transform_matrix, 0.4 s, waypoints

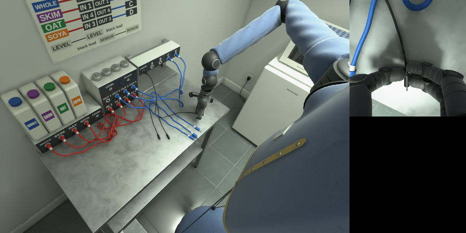R 504 -363 2, 1 0 -100, 38 -93 0, 3, tips 0 -16 158, 15 6 160, -15 13 159. Base. Camera 244 391 898, 31 -55 -77, -80 -59 10
matrix: 0.926 0.377 0.008 0.504 0.377 -0.926 0.004 -0.363 0.009 0.000 -1.000 0.002; gripper: 0.003; thumb: 0.000 -0.016 0.158; index: 0.015 0.006 0.160; middle: -0.015 0.013 0.159
base: 0.000 0.000 0.000

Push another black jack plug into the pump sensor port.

matrix: 0.927 0.376 0.000 0.504 0.376 -0.927 0.002 -0.362 0.000 -0.002 -1.000 0.008; gripper: 0.000; thumb: 0.000 -0.011 0.155; index: 0.015 0.003 0.158; middle: -0.015 0.008 0.158
